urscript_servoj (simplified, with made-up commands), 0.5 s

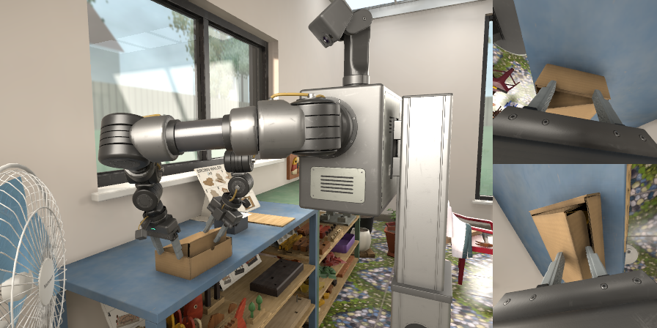R joints 96 -4 -120 106 -65 -34 108, 516 2 102, 52 8 -85, -85 0 -52, 40. L joints 88 29 -110 87 -51 10 60, 566 153 79, 0 -36 -93, 100 0 0, 70. Torso joints 767. Base. Camera -152 871 447, 52 -85 -10, -86 -52 -1
right: servoj([1.6686, -0.0711, -2.0892, 1.8460, -1.1346, -0.5903, 1.8846])
right: rq_move(162)
left: servoj([1.5323, 0.5037, -1.9161, 1.5133, -0.8871, 0.1808, 1.0428])
left: rq_move(93)
set_torso([0.767])
set_base([0.000, 0.000, 0.0000])

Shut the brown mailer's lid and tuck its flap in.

right: servoj([1.6367, 0.0094, -2.0063, 1.6529, -1.0491, -0.0947, 1.6279])
right: rq_move(69)
left: servoj([1.5230, 0.4967, -1.9241, 1.5067, -0.8843, 0.1701, 1.0366])
set_torso([0.769])
